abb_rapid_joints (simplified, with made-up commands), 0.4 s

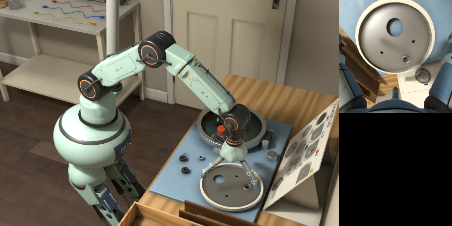R joints 10 40 78 2 55 -48, 571 -103 934, 0 0 -100, 80 60 0, 142, tips 0 -108 128, 94 54 130, -95 54 130. Torso joints 281. Base. Camera 844 -1206 2045, -34 73 -60, 92 40 -3
MoveAbsJ [10.0,39.8,78.1,1.7,54.8,-47.8], v10, fine, tool0;
g_MoveTo 142.1;
Set_thumb [0.0,-107.8,127.9];
Set_index [94.3,54.4,130.0];
Set_middle [-94.6,54.4,129.7];
Set_torso [281.4];
Set_base [0.0,0.0,0.0];

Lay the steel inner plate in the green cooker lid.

MoveAbsJ [10.0,42.5,78.4,1.8,51.8,-47.9], v80, fine, tool0;
Set_thumb [0.0,-87.8,141.6];
Set_index [72.6,42.1,143.5];
Set_middle [-72.0,41.5,143.4];
